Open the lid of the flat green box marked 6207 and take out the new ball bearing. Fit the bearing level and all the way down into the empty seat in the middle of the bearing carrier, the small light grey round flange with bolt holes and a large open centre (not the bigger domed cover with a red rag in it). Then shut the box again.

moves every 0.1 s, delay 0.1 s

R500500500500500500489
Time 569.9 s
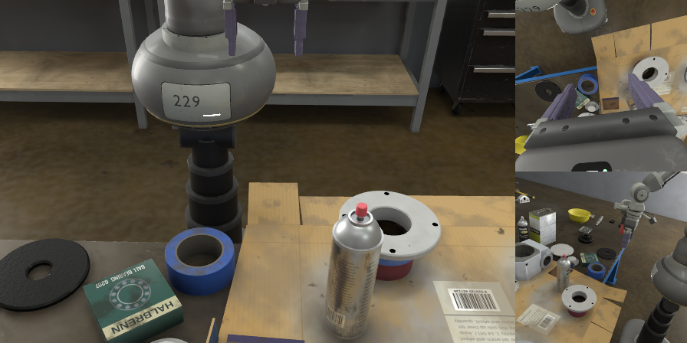C535 R508577439500600500600500498094e484462497

R495505496499499500500
R487512490497497499500
R476523482495494498500
R468531475492491498500
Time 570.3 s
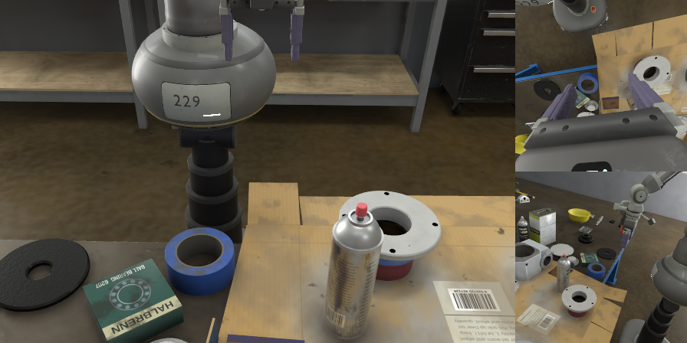C535 R505581436501600498600499501083e484463495

R462537471491490498500
R460538469490489498500
R459539469490490498500
R459539468490489497500
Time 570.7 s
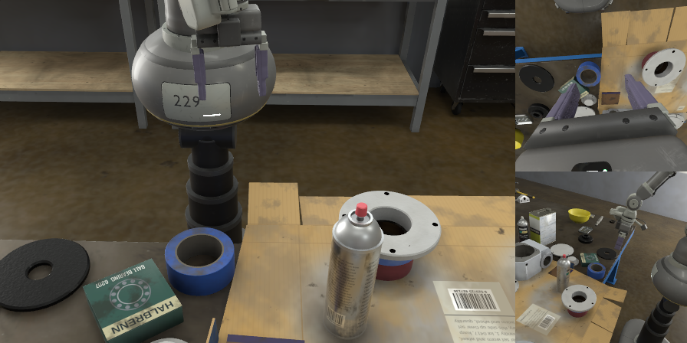C535 R492594425505599488599497514083e483467482

R459539469490489497500
R459539468489489497500
R459539469489490498500
R460539469489490497500
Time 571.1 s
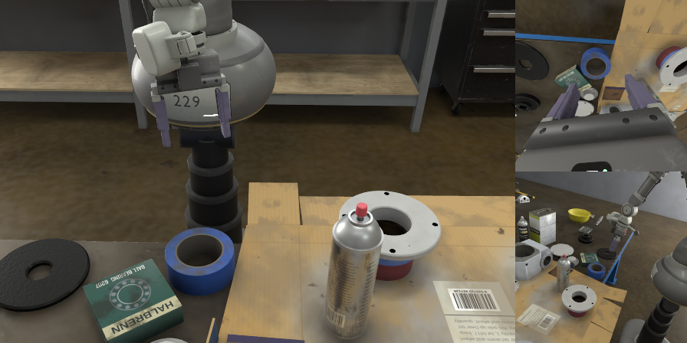C535 R478608414510597477596496528083e467476466

R460538468490489497500
R460538468490489497500
R460538468489489497500
R461539469489490497500
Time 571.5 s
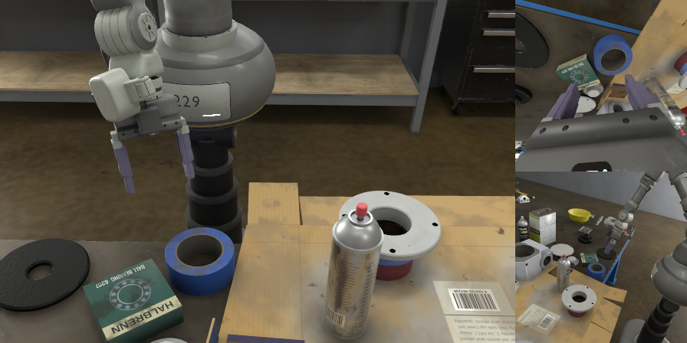C535 R464622403517593469591497540083e442490456

R461538469490490497500
R461537470490490497500
R466532474491491497500
R472526479492493498500
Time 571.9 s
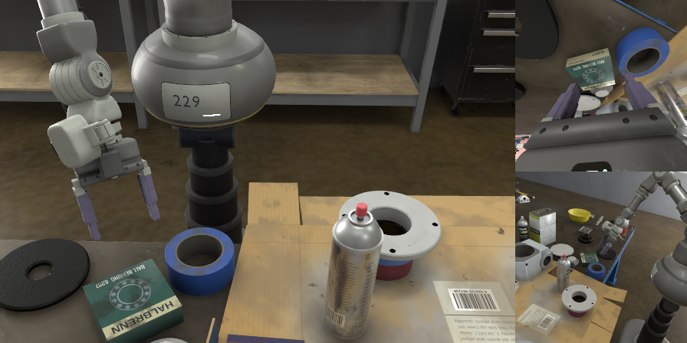C535 R451635392525589461586498551083e420509455

R482516486495495499500
R491508493
R497502497
hold
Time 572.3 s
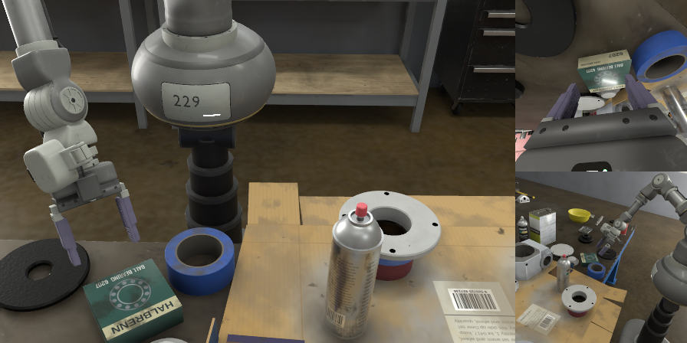C535 R446639389527587459583500555083e414517456

hold
R500501501
R500507506
R500516511
R500525515
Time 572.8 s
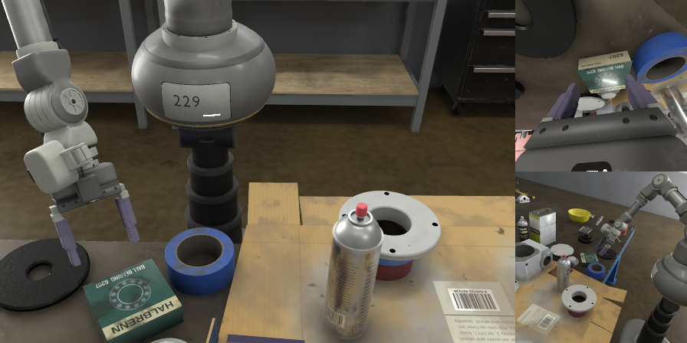C535 R446641390527587459583500555083e413518456

R500531516
R500530511
R501525505
R502519499
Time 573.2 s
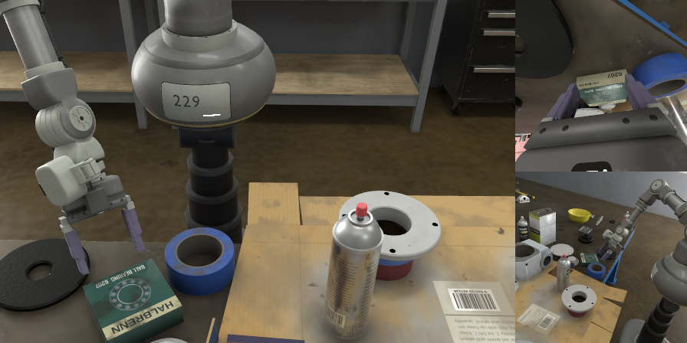C535 R446651394527587459583500555083e410527455

R503514496
R503508494
R504503494
R503496496
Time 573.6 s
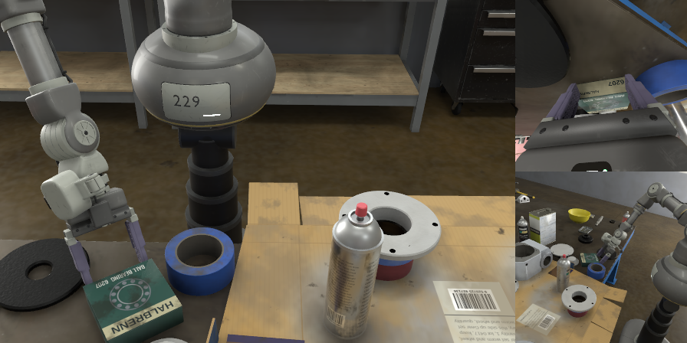C535 R447655393527587459583500555083e411530453

R502491498
R501483498
R502476497
R504468493501500500500
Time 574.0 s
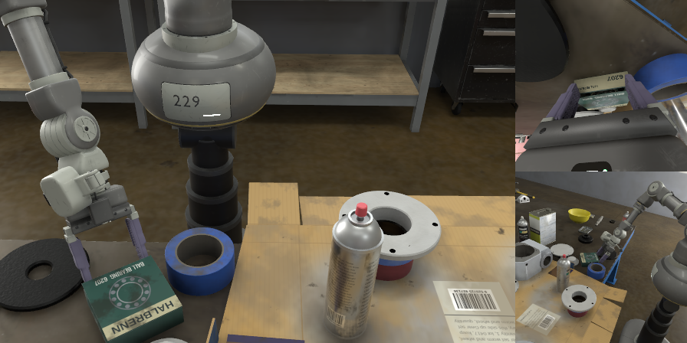C535 R448650392527587459584500555083e412526454

R507462490502500501500
R511458483505500503500
R514458478507500505500
R519460471510500507500
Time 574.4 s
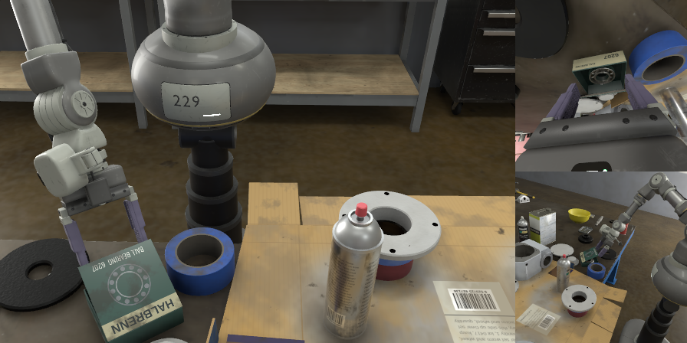C535 R451637387525589463584500555083e422512451

R522464466512500508500
R525471461514500509500
R527479458515500510500
R527488457515500510500
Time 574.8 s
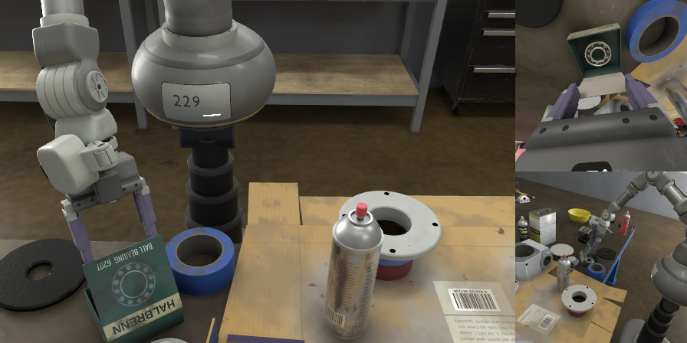C535 R459626375516596477583499555083e447505443

R525495460513500509500
R521502466511500508500
R516506474508500507500
R511506482505500505500
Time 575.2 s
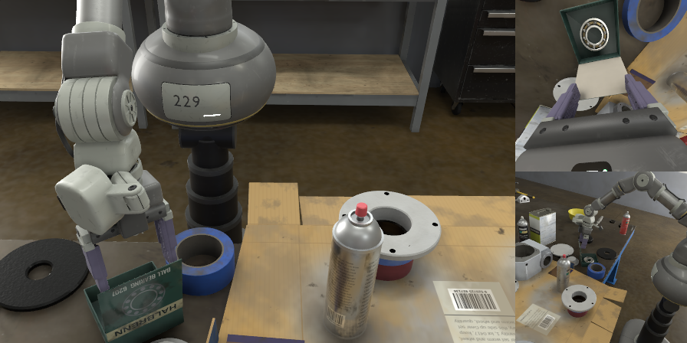C535 R467626362506599492583499555083e463515434

R507505490
R503502496501500501500
hold
hold
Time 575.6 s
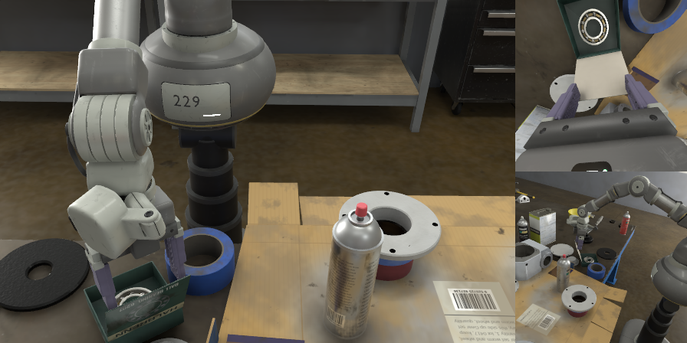C535 R469627360504600494584500555083e466519432

hold
R500500500
R499500502
R492501512
R484504526
R476511539
